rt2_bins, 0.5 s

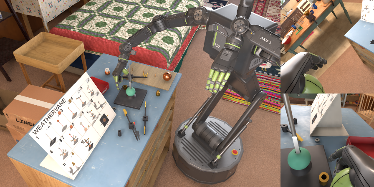R 499 -352 45, -4 50 -86, 99 11 2, 56, tips 15 -2 124, 15 95 126, 6 44 74, -10 42 64, -22 40 58. L 383 178 390, 0 0 -100, -95 -31 0, 96, tips 15 12 123, 21 -106 124, 4 -106 125, -13 -107 122, -28 -104 102. Base. Camera 1077 639 1059, -42 -59 -69, -81 58 -1

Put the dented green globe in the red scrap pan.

0 132 159 156 125 130 95 104 128 128 128 128 128 128 128 128 128 128 127 129 128 127 130 128 128 128 128 128 128 0 128 128 128 128 128 128 128 128 128 128 128 128 128 128 128 128 128 128
